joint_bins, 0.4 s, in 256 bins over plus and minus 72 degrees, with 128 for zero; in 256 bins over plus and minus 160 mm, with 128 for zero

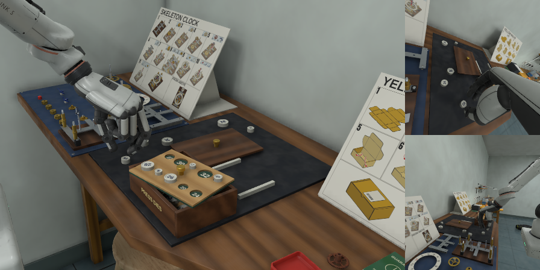R joints -35 -4 136 -65 55 91, 464 141 61, 0 0 -100, 82 -57 0, 26, tips 21 42 177, 34 90 178, 9 90 178, -14 57 94, -30 56 85. Torso joints 469. Base. Camera 178 -754 555, 44 78 -45, 87 -49 1

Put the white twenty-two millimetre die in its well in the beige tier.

128 128 128 128 128 128 48 128 128 128 128 128 128 128 128 128 128 128 128 128 128 128 128 128 128 128
